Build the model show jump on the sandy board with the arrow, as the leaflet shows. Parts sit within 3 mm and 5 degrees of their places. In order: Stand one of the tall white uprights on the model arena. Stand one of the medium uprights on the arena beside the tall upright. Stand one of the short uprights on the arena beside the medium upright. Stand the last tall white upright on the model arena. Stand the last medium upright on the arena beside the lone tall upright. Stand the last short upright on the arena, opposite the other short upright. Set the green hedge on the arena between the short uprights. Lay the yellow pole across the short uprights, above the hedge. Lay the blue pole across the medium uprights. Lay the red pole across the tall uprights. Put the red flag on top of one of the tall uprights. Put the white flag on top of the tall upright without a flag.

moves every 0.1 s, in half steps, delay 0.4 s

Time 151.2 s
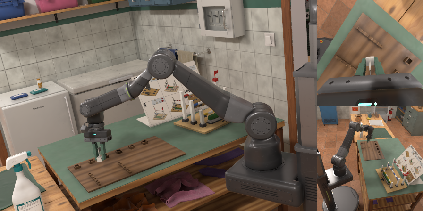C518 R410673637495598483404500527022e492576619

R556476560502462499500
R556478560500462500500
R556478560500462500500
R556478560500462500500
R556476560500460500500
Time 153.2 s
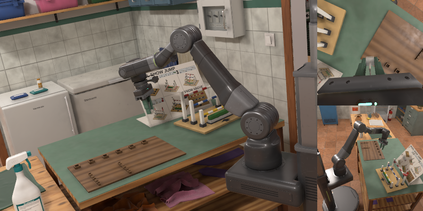C518 R467650703516598493462499408022e518560646

R551478559500462500500
R554478560502462499500
R554476560502460499500
R551476559500460500500
R551476559500462500500
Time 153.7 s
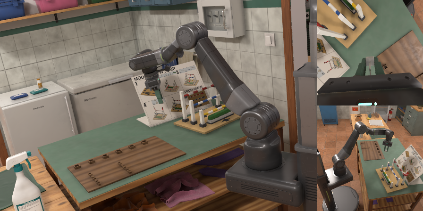C518 R480644720517599499497499400022e525558651

R553478558500462500500
R551478559502462499500
R551484559502462499500
R548494553500464500500
R533510539500474500500
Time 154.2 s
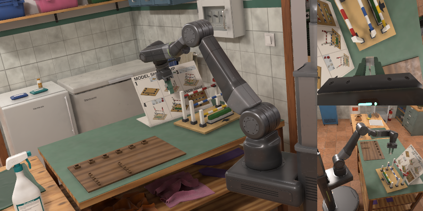C518 R494638737516599505533500406022e531558657

R518524520502486499500
R508518506502494499500
hold
hold
R499498498500500500500
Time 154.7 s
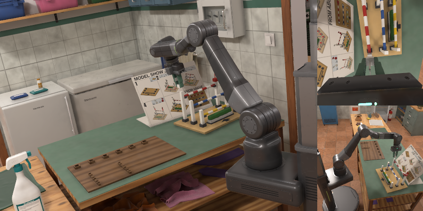C518 R505637750514599510559500419022e536559663

hold
hold
R501502496
R498508494
R498510494
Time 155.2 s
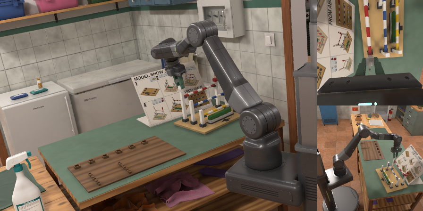C518 R506640751514598511561500421022e536560664

R499510496
R499508496
R499510496
R501510498
R501510498
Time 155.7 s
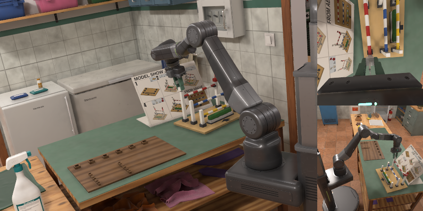C518 R505642751514598511561500421022e536560664

R501508498
R499510498
R499510498
R499508498
hold
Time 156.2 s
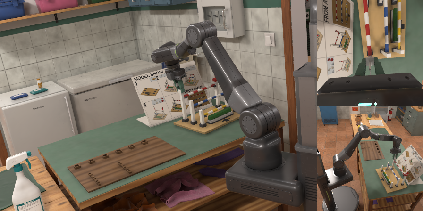C518 R505644751514598510561500421022e535560664

hold
R501500498500500500513
hold
hold
hold
hold
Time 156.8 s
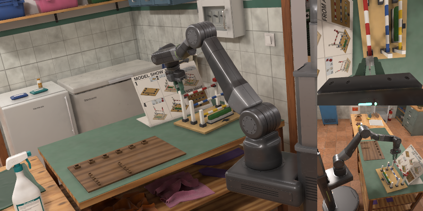C518 R505647751514598511561500421022e535561665

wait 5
R498500494
hold
hold
hold
R499480496
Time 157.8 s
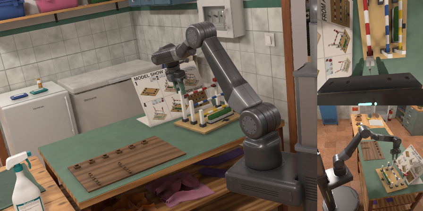C518 R505647751514598510561500421035e535561665

R496460493
R491438490
R492424486500500500527
R506420467
R523424448500500500540
R536430432500500500540
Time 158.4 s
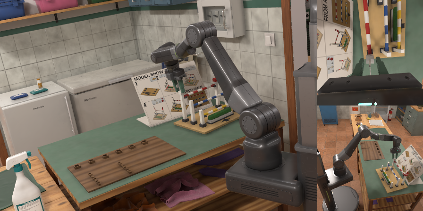C518 R504643750514598510561500421035e535560664

R539440429500500500540
R532454444500500500533
R521470463
R509486481
R504494493
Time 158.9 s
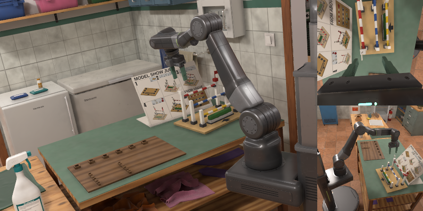C518 R507625742514598511561500421070e542551653

hold
hold
hold
hold
hold
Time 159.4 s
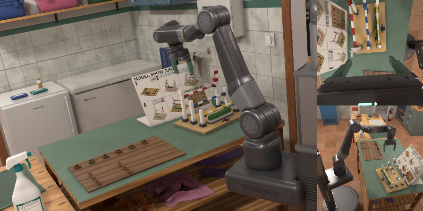C518 R513617731514598511561500421110e547545644

hold
hold
hold
hold
hold
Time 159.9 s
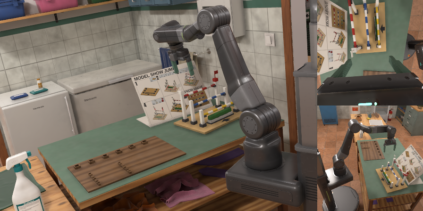C518 R513617731514598510561500421110e547545645

hold
hold
hold
hold
hold
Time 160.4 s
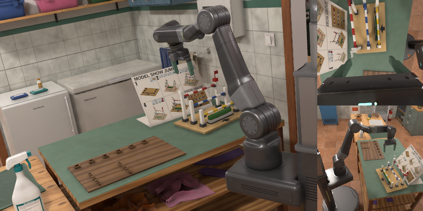C518 R513616731514598510561500421110e547545644

done
